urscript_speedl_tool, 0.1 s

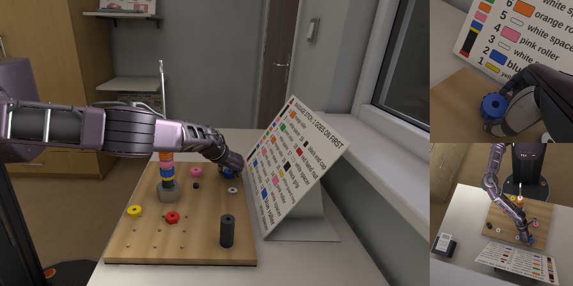R 61 431 723, -7 92 39, 99 0 17, 27, tips 13 12 104, 12 67 105, 5 36 62, -8 34 55, -18 33 50. Base. Camera 472, 1 41 91, 100 -2 0

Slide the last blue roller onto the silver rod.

speedl(in_tool([0.002, 0.000, 0.005, 0.00, 0.00, 0.00]), a=5)
rq_move(185)
set_thumb([0.000, 0.010, 0.000])
set_index([0.000, -0.017, 0.000])
set_middle([0.000, 0.000, 0.000])
set_ring([0.000, 0.000, 0.000])
set_little([0.000, 0.000, 0.000])
set_base([0.000, 0.000, 0.00])
